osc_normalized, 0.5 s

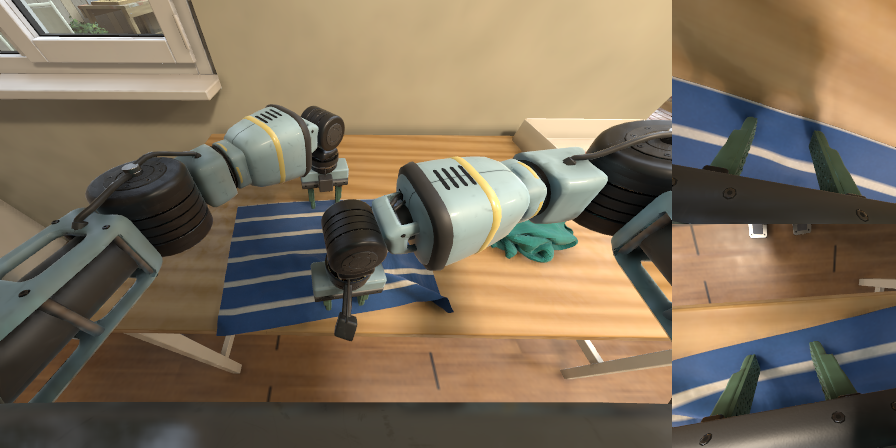R 375 -16 817, 0 2 -100, -15 99 2, 53. L 649 30 816, 1 0 -100, 16 -99 0, 56. Base. Head 0 50. Camera 210 0 1246, 64 0 -77, 0 -100 0

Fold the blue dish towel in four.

[0.001, -0.005, -0.007, 0.000, 0.000, 0.000, 0.03, 0.003, -0.002, -0.009, 0.000, 0.000, 0.000, 0.04, 0.000, 0.000, 0.000, 0.000, 0.000]
